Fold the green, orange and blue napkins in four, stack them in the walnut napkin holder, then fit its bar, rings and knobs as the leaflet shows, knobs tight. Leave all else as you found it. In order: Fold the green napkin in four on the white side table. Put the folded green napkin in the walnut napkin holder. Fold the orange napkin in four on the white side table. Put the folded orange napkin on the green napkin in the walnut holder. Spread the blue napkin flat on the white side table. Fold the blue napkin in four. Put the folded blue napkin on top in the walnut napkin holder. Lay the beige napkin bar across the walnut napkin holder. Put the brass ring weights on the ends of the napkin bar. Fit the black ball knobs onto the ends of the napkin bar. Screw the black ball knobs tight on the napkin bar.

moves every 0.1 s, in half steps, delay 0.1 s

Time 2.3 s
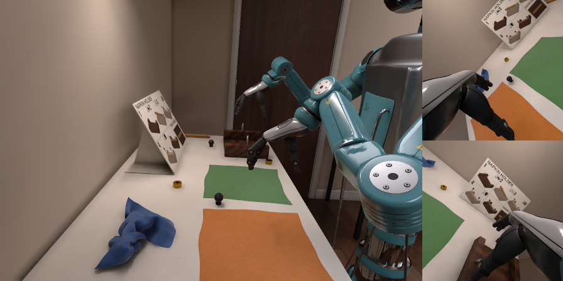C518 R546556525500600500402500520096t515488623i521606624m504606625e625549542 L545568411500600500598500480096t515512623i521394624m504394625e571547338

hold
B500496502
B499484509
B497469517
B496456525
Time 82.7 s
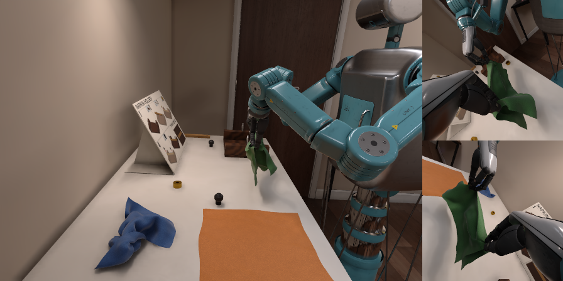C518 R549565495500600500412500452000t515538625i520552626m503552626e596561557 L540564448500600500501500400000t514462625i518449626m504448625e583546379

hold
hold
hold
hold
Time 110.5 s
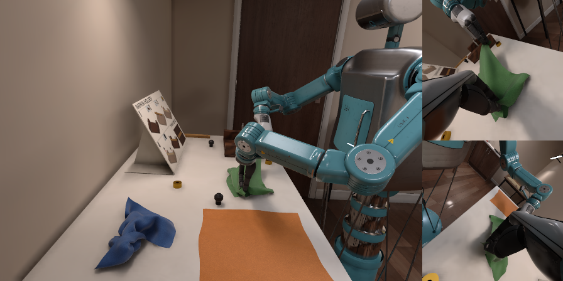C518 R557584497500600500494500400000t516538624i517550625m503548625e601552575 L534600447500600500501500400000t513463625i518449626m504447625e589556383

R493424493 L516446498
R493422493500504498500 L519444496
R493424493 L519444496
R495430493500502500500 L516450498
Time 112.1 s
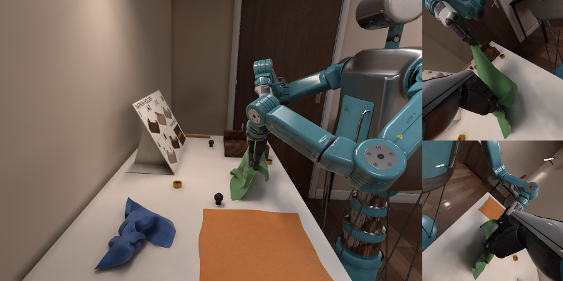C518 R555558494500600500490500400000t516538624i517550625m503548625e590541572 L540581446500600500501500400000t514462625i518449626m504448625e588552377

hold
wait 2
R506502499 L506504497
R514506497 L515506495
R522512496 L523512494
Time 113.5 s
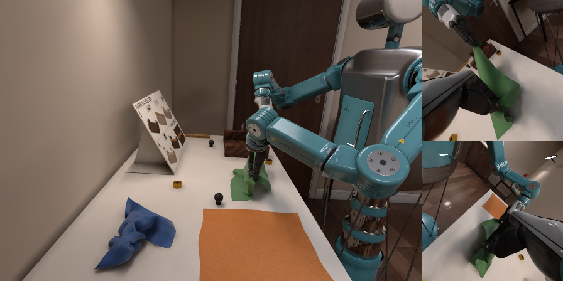C518 R555569495500600500490500400000t516538624i517550625m503548625e594546573 L540590446501600500501500400000t514462625i518449626m504448625e590555378

R473538513 L467522509
R477542512 L471526507
R483546510 L475530506
R489546509 L481532504
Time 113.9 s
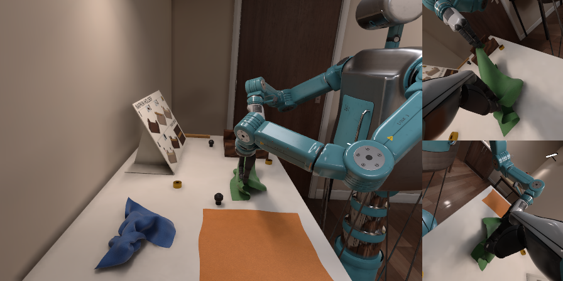C518 R549577497500600500491500400000t516538624i517550625m504548625e595548572 L532595448501600500501500400000t514462625i518449626m504448625e587554384

R493544507 L486530503
R497534506 L492524501
R500522504 L496516502
R500510502 L498508502
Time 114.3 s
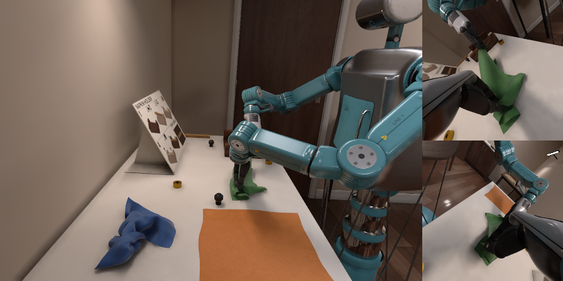C518 R547587499500600500491500400000t516538624i517550625m504548625e597551571 L529601449501600500501500400000t513462625i518449626m504448625e586555388

hold
hold
R500500500 L500500498
hold
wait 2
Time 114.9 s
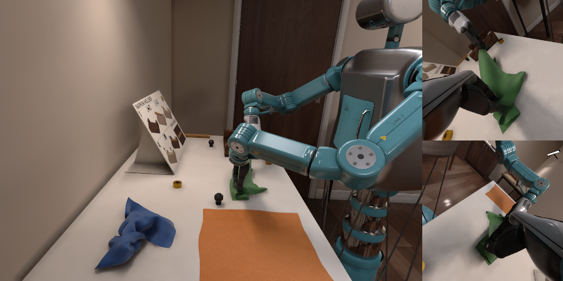C518 R547588499500600500490500400000t516538624i517550625m504548625e597552571 L529602449500600500501500400000t513462625i518449626m504448625e586555388

L498500498
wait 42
Lt503480492i501513495m500505497
Lt502492496i502502499m500496499
Lt502509499i502485501m500485500
Lt502517499i503479500
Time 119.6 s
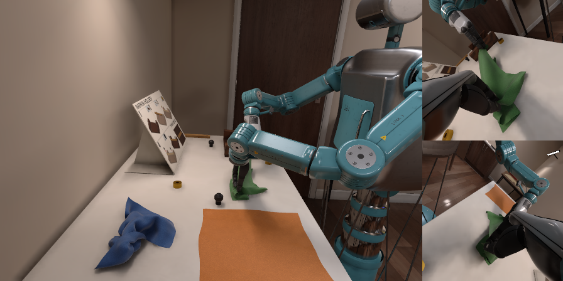C518 R547588499500600500490500400000t516538624i517550625m504548625e597552571 L529602448500600500501500400000t513463625i519449626m504447625e586555388

Lt501520500i502479500m500483500
Lt500513500i501487499
Lt500505500i500495499m500494500
hold
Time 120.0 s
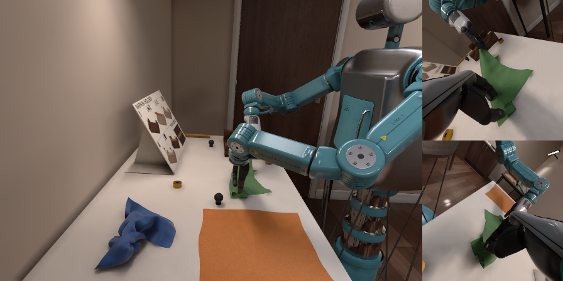C518 R547588499500600500490500400000t516538624i517550625m504547625e597552571 L529602448500600500501500400038t515480624i521427626m504427625e586555388

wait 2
Lt500499500
hold
L500498500
hold
L500492500
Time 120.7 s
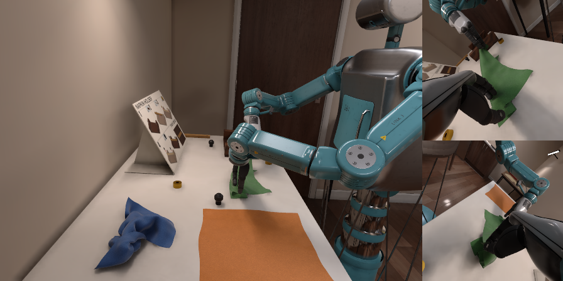C518 R547588499500600500490500400000t516538624i517550625m504547625e597552571 L529602448500600500501500400038t515480624i521426625m504427625e586555388

L502484500
L506476503500498500500
L516472506500494500500
L529474511500486500500
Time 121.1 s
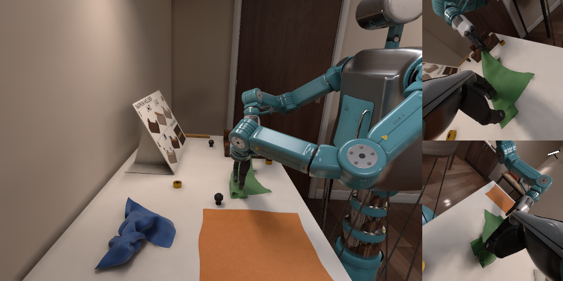C518 R547588499500600500490500400000t516538624i517550625m504547625e597552571 L530598449500600500502500400038t515479624i521426625m504427625e586555387

L548482519500480500500
L560488524500476500500
L562496526500474500500
L552500523500476500500
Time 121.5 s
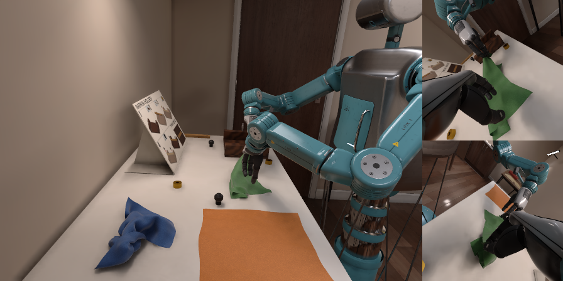C518 R547588499500600500490500400000t516538624i517550625m504547625e597552571 L540594453500600500517500402038t515479624i521426625m504427625e591558382

L539502516500484500500
L523502508500490498500
hold
L502500502
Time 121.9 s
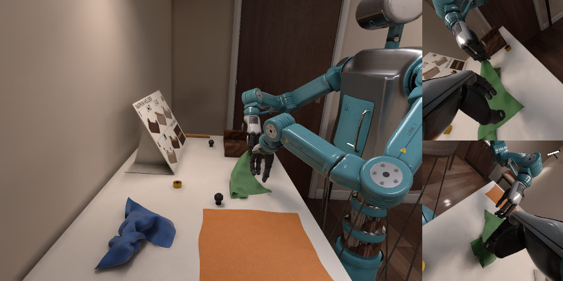C518 R547588499500600500490500400000t516538624i517550625m504547625e597552571 L547595456500600500529500404038t515479624i521426625m504427625e597562379

hold
hold
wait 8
R500504496500498500500 L504504502500496500500
R503508492500496500500 L507510507500492500500
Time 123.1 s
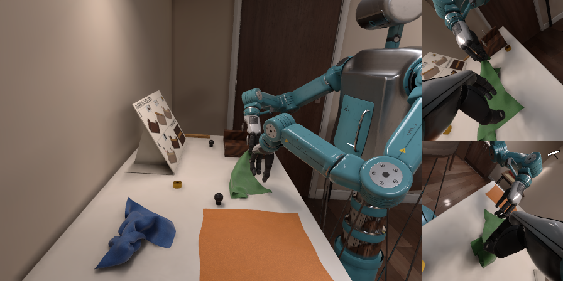C518 R547588499500600500491500400000t516538624i517550625m504547625e597552571 L547595456500600500529500404038t515479624i521426625m504427625e597562379

R503512488500494500500 L511520509500488500500
R503514488500492500500 L513528511500484500500
R503514488500492500500 L513536511500486500500
R503510490500494500500 L509540509500488500500
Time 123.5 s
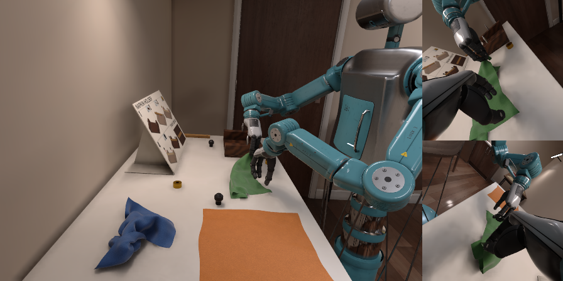C518 R548591497500600500495500400000t516538624i517550625m504547625e597552570 L550599458501600500538500407038t515479624i521426625m504427625e600564380

R503506494 L506536505
L502528502
L500518500
L500510500
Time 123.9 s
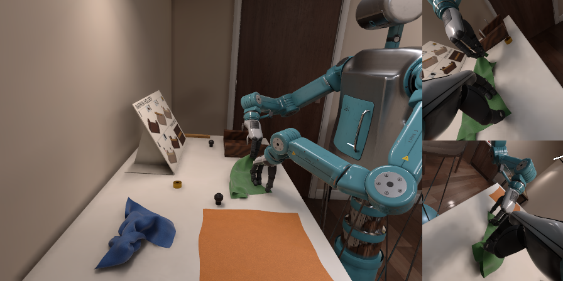C518 R548592496500600500497500400000t516538624i517550625m504547625e596553568 L551606459500600500541500409038t515480624i521427625m504427625e603567381

L500510498
R498500500
Li500500501
hold
Lt500498501i500501501m500502501
L500510498498500500500t500496500i500505500m500504500
Lt500495500i500505500m500505500
Lt500494500i500506500m500505500
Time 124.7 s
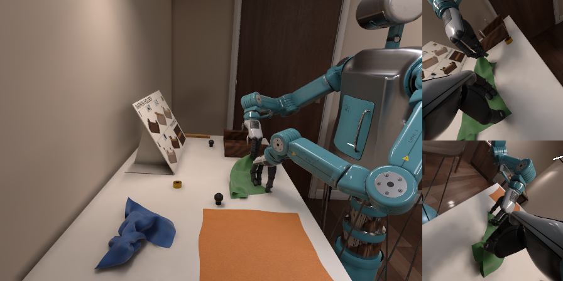C518 R548592496500600500497500400000t516538624i517550625m504547625e596553568 L551606459500600500541500409036t515479625i521428626m504429625e603567381

Lt500495500i500505500m500505500
Lt500495500i500505500m500505500
Lt500495500i500506500m500505500
Lt500494500i500505500m500505500
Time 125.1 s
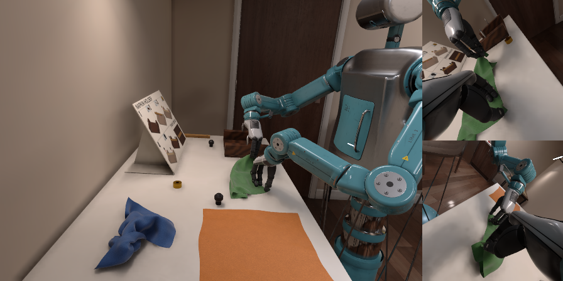C518 R548592496500600500497500400000t516538624i517550625m504547625e596553568 L551606459500600500541500409025t515475625i521434626m504435625e603567381

Lt500494500i500505500m500505500
Lt500494500i500506500m500505500
Lt500494500m500505500
Lt500494500i500506500m500505500
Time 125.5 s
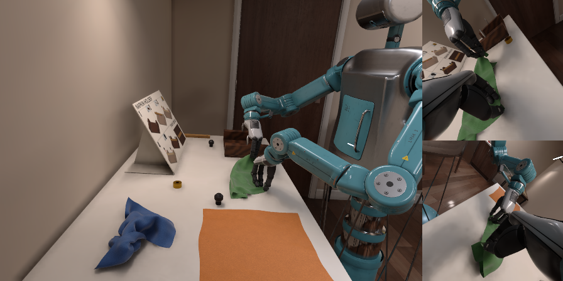C518 R548592496500600500497500400000t516538624i517550625m504547625e596553568 L551606459500600500541500409013t515469625i521441626m504441626e603567381

Lt500493500i500506500m500506500
Lt500493500i500506500m500506500
Lt500498499i500507499m500506499
Li500507498m500506499
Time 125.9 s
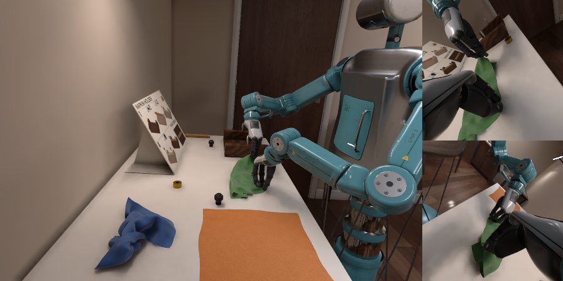C518 R548592496500600500497500400000t516538624i517550625m504547625e596553568 L551606459500600500541500409003t515465625i521447626m504447626e603567381

Lt501494499i500503499m500501500
Lt501487497i499505498m500501499
Lt502481495i499509497m500502498
Lt502478492i499512495m500504497
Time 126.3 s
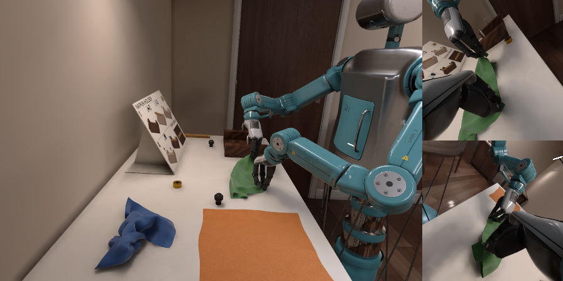C518 R548592496500600500497500400000t516538624i517550625m504547625e596553568 L551606459500600499541499409000t514463625i521449626m504450625e603567381

hold
hold
Lm501503499
Li497509496
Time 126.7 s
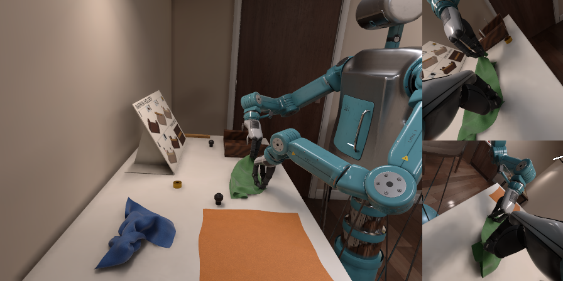C518 R548592496500600500497500400000t516538624i517550625m504547625e596553568 L551606459500600500541500409000t513456623i523453625m504451624e603567381

hold
hold
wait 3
L500502496
L500496496
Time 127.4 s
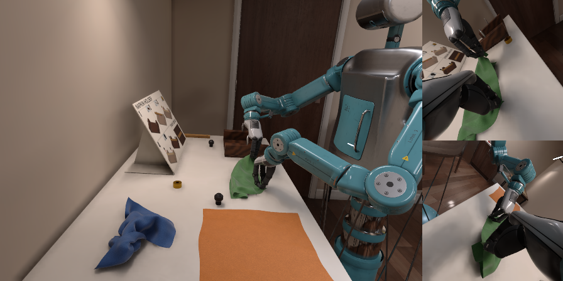C518 R548592496500600500497500400000t516538624i517550625m504547625e596553568 L551606459500600500541500409000t512455623i521452625m504451624e603567381

L500482498
L500470500
L500464500
L500466500
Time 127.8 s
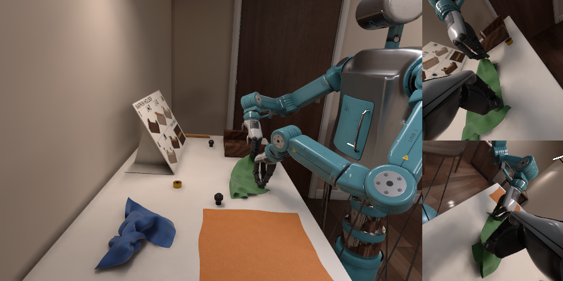C518 R548592496500600500497500400000t516538624i517550625m504547625e596553568 L551603459500600499541499409000t512455623i521452625m504450625e602567381

L498474500
L500482500i499509496
hold
L500498500
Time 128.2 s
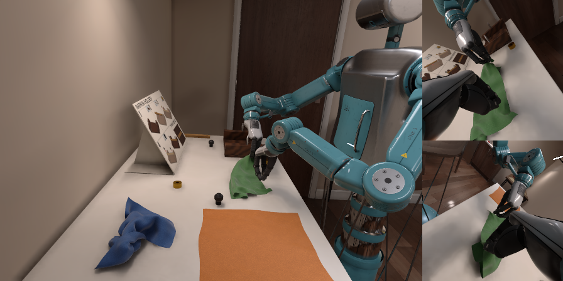C518 R548592496500600500497500400000t516538624i517550625m504547625e596553568 L551597459500600499541499409000t512455623i521452625m504450625e600565381

Lt503494498i499505498m500503499
Lt502501500i501500500m499500500
hold
Lt502501500i501500500
L500500502
hold
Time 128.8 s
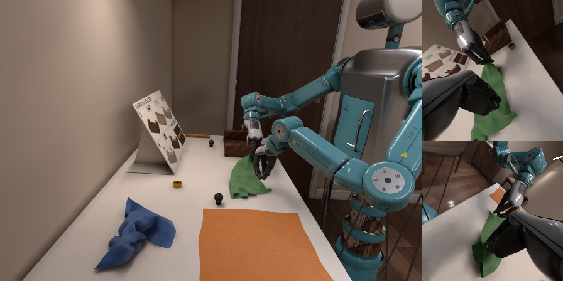C518 R548592496500600500497500400000t516538624i517550625m504547625e596553568 L551597459500600499541499409000t513457623i522450625m503449625e600565381

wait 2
Lt501502500i501498500m500498500
L500500498500502500500t501511501i501489502m500490501
L500500496500506500500t501521501i502477502m500485501
L498502496500508500500t501522501i500481501m501484500
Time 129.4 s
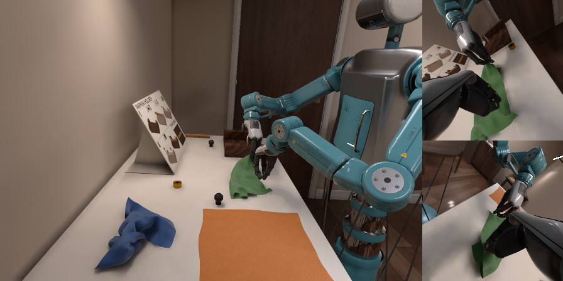C518 R548592496500600500497500400000t516538624i517550625m504547625e596553568 L551597459500600499541499409000t514459623i523448626m503447625e600565381

L498502496500510500500i499483499m501486499
L499502494500512500500i498493498m501490499
L499500492502512500500i498497499m500494500
L499500492502512500500
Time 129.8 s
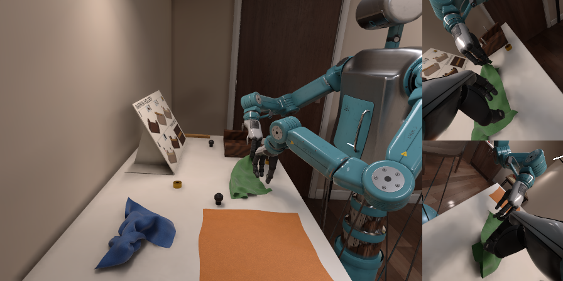C518 R548592496500600500497500400000t516538624i517550625m504547625e596553568 L551597458500600499534499406037t514480624i523426626m504429625e599564380

L497502494500512500500t501499501i499501500
L499502494500512500500
L499502494500512500500
L499504494500512500500
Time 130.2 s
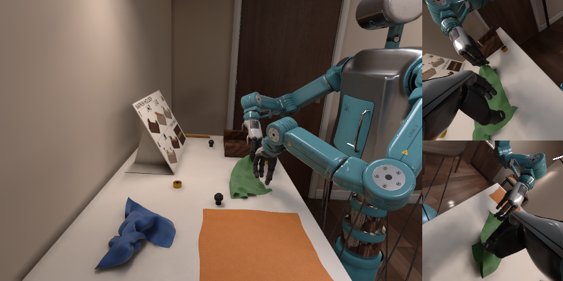C518 R548592496500600500497500400000t516538624i517550625m504547625e596553568 L550597456500600500525500403039t515480625i521426626m504426625e598563379

L499512494500510500500
L500520496500508500500
L500528498498506500500
L500532500
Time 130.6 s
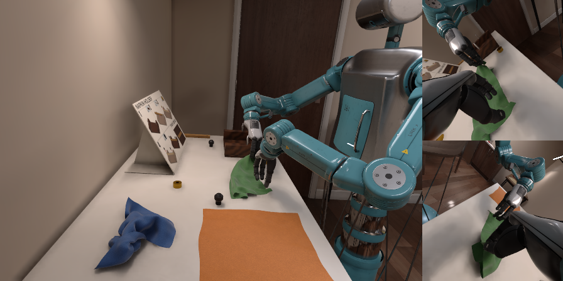C518 R548592496500600500497500400000t516538624i517550625m504547625e596553568 L550600455500600500517500402038t515479625i521426626m504426625e598563379

L500530500
L500526500
L500518500
L500510500
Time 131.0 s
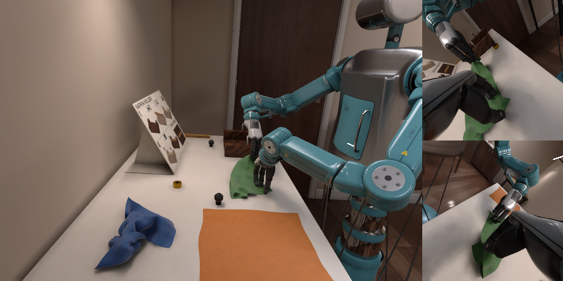C518 R548592496500600500497500400000t516538624i517550625m504547625e596553568 L550606455500600499517499401038t515479625i521427626m504426625e599564379

L500510498t500500499
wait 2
Li500498500
Lt500499500i500501500m500502500
Lt500496500i500504500m500505500
hold
